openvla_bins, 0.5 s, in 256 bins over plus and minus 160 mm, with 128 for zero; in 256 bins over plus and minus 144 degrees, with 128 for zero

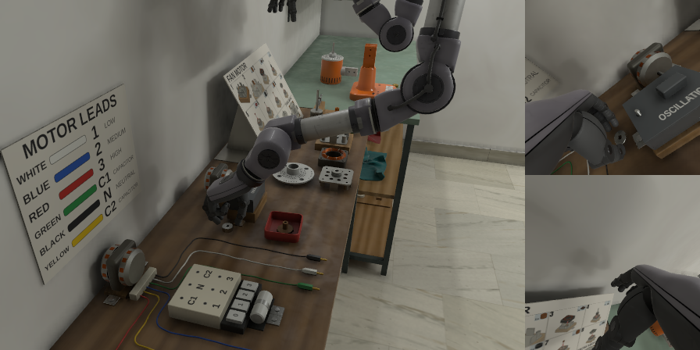R 63 -501 1349, -13 85 51, -51 -50 70, 96, tips 15 -12 123, 26 105 124, 5 106 125, -16 106 122, -40 102 103. L -79 100 1010, -1 87 49, 96 14 -24, 30, tips 15 -24 124, 22 -69 126, 5 -69 125, -11 -41 66, -27 -38 59. Base. Camera 619, 0 -87 -49

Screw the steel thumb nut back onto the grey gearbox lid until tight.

128 128 128 128 128 128 255 128 128 128 128 128 128 128 128 128 128 128 128 128 128 128 127 139 135 128 128 128 80 128 128 128 128 128 128 128 128 128 128 128 128 128 128 128 128 128 128
